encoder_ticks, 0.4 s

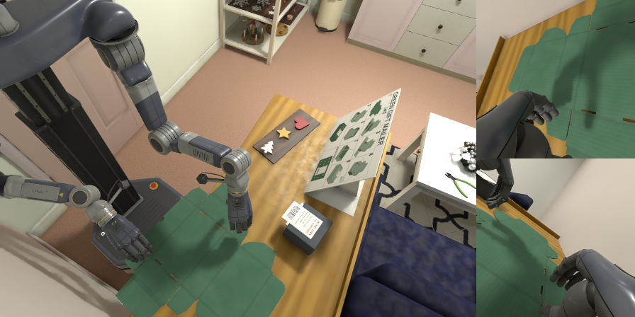R joints -23 -30 -11 111 -66 -36 70, 380 -108 51, 48 -1 -88, 88 -2 48, 32, tips 15 24 124, 21 71 126, 4 71 125, -12 71 122, -28 74 109. L joints -10 30 13 76 11 -88 -48, 537 147 58, -12 17 -98, -68 71 21, 62, tips 15 -8 124, 21 -86 125, 4 -85 125, -12 -86 122, -28 -88 109. Torso joints 612. Base. Camera 727 -129 933, -30 45 -84, 80 61 3
1791,1703,1925,3314,1296,1638,2848,32,15,24,124,21,71,126,4,71,125,-12,71,122,-28,74,109,1936,2395,2197,2916,2172,1044,1501,62,15,-8,124,21,-86,125,4,-85,125,-12,-86,122,-28,-88,109,612,0,0,2048

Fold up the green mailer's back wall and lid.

1688,1674,1827,3181,847,1449,3296,33,15,23,124,21,71,126,4,71,126,-12,71,122,-28,73,109,1955,2472,2162,2801,2209,1008,1344,62,15,-8,125,21,-86,125,4,-86,125,-12,-86,122,-28,-88,109,612,0,0,2048
